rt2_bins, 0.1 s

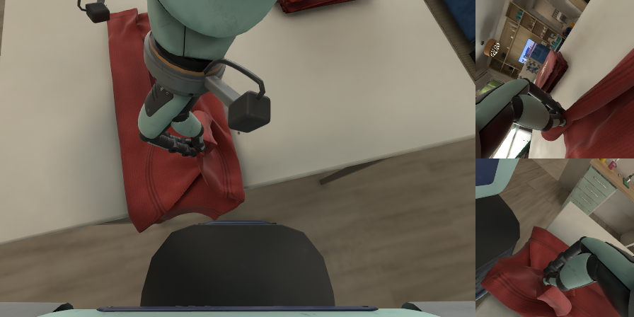R 329 61 98, -12 -27 -96, -19 95 -24, 0, tips 12 31 105, 18 42 105, 4 41 105. L 643 115 58, 29 -18 -94, -33 90 -27, 0, tips 12 -32 105, 18 -43 106, 4 -43 106. Base. Head 0 54. Camera 236 1 374, 27 0 -96, 0 -100 0

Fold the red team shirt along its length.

0 127 132 125 127 128 128 255 128 128 128 128 128 128 128 128 128 127 130 127 127 128 127 254 128 128 128 128 128 128 128 128 128 128 128 128 128 128
